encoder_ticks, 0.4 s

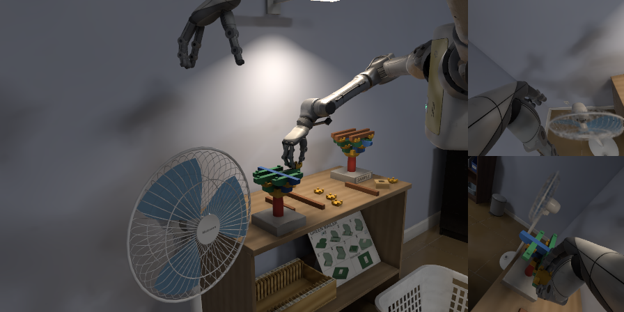R joints 40 81 -65 120 80 -31 -8, 536 -319 227, -1 3 -100, 58 82 2, 29, tips 15 27 134, 26 72 135, 7 73 135, -11 47 60. L joints -49 136 70 116 92 -63 63, 600 270 629, 0 0 -100, -100 0 0, 104, tips 9 10 133, 25 -112 135, 6 -113 135, -11 -113 131. Torso joints 888. Base. Camera 272 1029 629, 35 -90 -26, -94 -35 -5
2503,2969,1313,3414,2954,1694,1954,29,15,27,134,26,72,135,7,73,135,-11,47,60,1488,3598,2849,3366,3094,1334,2765,104,9,10,133,25,-112,135,6,-113,135,-11,-113,131,888,0,0,2048

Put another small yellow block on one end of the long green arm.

2503,2969,1313,3414,2953,1695,1954,31,15,26,134,26,73,135,7,74,135,-11,46,61,1489,3598,2849,3366,3094,1333,2765,104,9,10,133,25,-112,135,6,-113,135,-11,-113,131,888,0,0,2048
